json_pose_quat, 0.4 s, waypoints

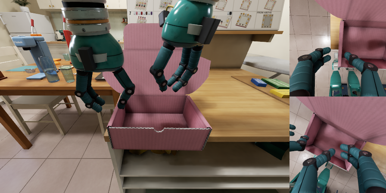R 434 -57 963, 18 13 -97, 50 -87 -2, 12, tips 0 -15 145, 12 14 147, -12 14 147. L 415 82 922, 14 0 -99, -3 -100 0, 34, tips 0 26 146, 12 -26 147, -12 -25 147. Base. Head 0 30. Camera 199 0 1065, 87 0 -50, 0 -100 0
{"right": {"position": [0.434, -0.057, 0.963], "rotation": [0.038, -0.961, -0.254, -0.106], "gripper": 0.012, "thumb": [0.000, -0.015, 0.145], "index": [0.012, 0.014, 0.147], "middle": [-0.012, 0.014, 0.147]}, "left": {"position": [0.415, 0.082, 0.922], "rotation": [0.001, -0.998, 0.013, -0.069], "gripper": 0.034, "thumb": [0.000, 0.026, 0.146], "index": [0.012, -0.026, 0.147], "middle": [-0.012, -0.025, 0.147]}, "base": [0.000, 0.000, 0.000], "head": [-0.002, 0.522]}

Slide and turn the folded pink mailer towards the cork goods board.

{"right": {"position": [0.417, -0.135, 0.972], "rotation": [0.014, -0.981, -0.162, -0.106], "gripper": 0.060, "thumb": [0.000, -0.043, 0.145], "index": [0.012, 0.042, 0.147], "middle": [-0.012, 0.042, 0.147]}, "left": {"position": [0.419, 0.076, 0.882], "rotation": [0.001, -0.998, 0.009, -0.068], "gripper": 0.033, "thumb": [0.000, 0.024, 0.146], "index": [0.012, -0.023, 0.147], "middle": [-0.012, -0.023, 0.147]}}
